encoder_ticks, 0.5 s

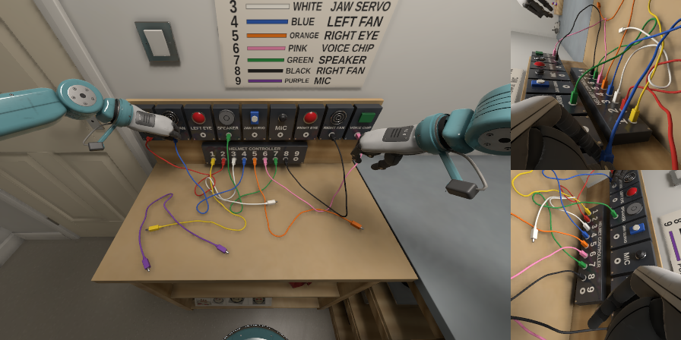R joints 99 75 -78 129 73 -60 -4, 490 -272 196, 34 -24 -91, 57 82 0, 11, tips 16 28 124, 15 66 125, 6 43 74. L joints 111 55 -106 86 125 -38 -89, 638 257 166, 60 0 -80, 1 100 0, 0, tips 18 -41 123, 15 -61 127, 5 -36 72. Torso joints 239. Base. Head 0 46. Camera 176 0 495, 70 0 -72, 0 -100 0
3169,2903,1158,3518,2881,1364,1997,11,16,28,124,15,66,125,6,43,74,3310,2677,839,3027,3466,1614,1032,0,18,-41,123,15,-61,127,5,-36,72,239,0,0,2048,2048,2570

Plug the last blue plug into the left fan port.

3169,2901,1158,3517,2881,1364,1997,11,16,28,124,15,65,125,6,44,74,3305,2675,845,3016,3472,1614,1018,0,19,-62,112,19,-38,119,5,-35,72,239,0,0,2048,2049,2570
